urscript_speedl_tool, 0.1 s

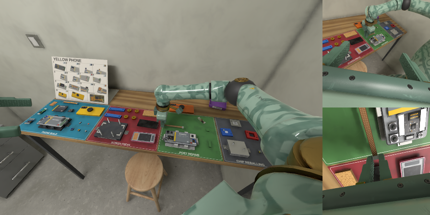R 9 525 446, 0 100 0, -16 0 -99, 13. L -322 196 193, 79 39 47, 54 -9 -84, 110. Base. Camera 568, 0 67 74, 100 0 0

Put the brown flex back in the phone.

speedl(in_tool([0.066, 0.085, -0.042, 0.00, 0.00, 0.00]), a=5) # right
rq_move(255) # right
speedl(in_tool([0.000, 0.000, 0.000, 0.00, 0.00, 0.00]), a=5) # left
rq_move(0) # left
set_base([0.000, 0.000, 0.00])
